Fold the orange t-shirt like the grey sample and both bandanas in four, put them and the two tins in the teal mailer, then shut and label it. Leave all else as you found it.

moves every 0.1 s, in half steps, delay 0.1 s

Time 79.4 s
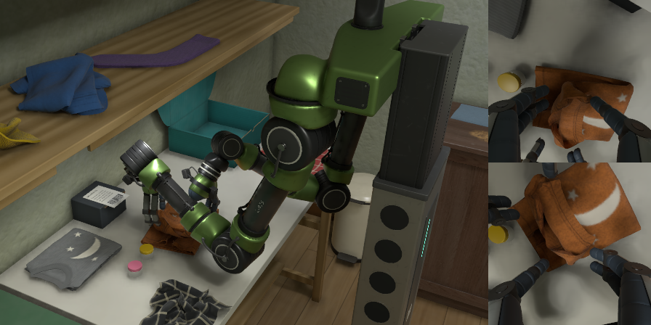C529 R472740594484599505563507577062t500460646i512539647m488539647e568726616 L444741602507600500516499599063t500541646i512461647m488461646e502720540

R507504529471502514500t500494500i500506500m500506500 L514502525471498507500t500505500i500494500m500495500
R505506528473500513500 L513504521472498507500t500504500i500496500m500496500
R503512518481500507500 L509512512481498506500
R502520506 L503518503
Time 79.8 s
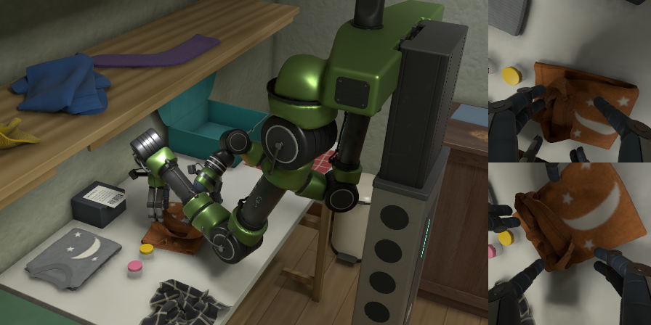C529 R473740599477597488563524574074t500454646i512545647m488545647e575727618 L446741605504599484514516598073t500546646i512455647m488455646e501718546

R500524496 L500524494
R498526490 L498524490
R496518480 L497516482
R493510472 L494508474
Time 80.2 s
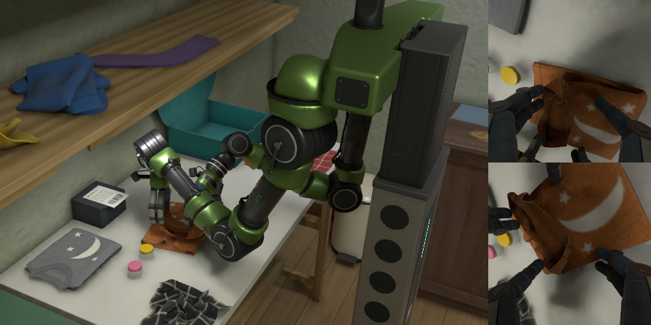C529 R473744599476596484562528573076t500453646i512546647m488546647e578727618 L446745605503598479514520597075t500547646i512454647m488454646e502718546

R491502467 L491500467
R490498463 L490498465
R490498463 L490498463
R488498464 L490500463
